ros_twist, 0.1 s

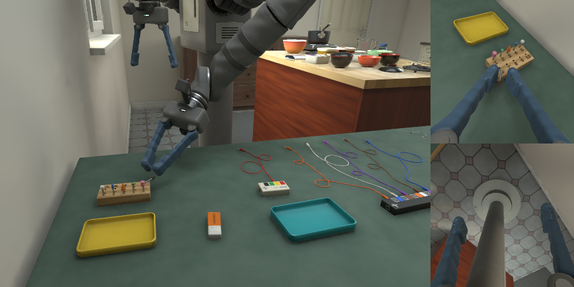R 290 178 211, 0 0 -100, 78 -62 0, 124. L 389 573 50, 69 46 -56, 60 -80 8, 14. Camera 486 1138 336, -36 -85 -39, -92 39 1

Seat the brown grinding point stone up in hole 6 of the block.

right_twist: {linear: {x: 0.000, y: 0.000, z: 0.000}, angular: {x: 0.00, y: 0.00, z: 0.00}}
right_gripper: {position: 0.124}
left_twist: {linear: {x: 0.000, y: -0.003, z: -0.054}, angular: {x: 0.05, y: -0.03, z: -0.04}}
left_gripper: {position: 0.014}
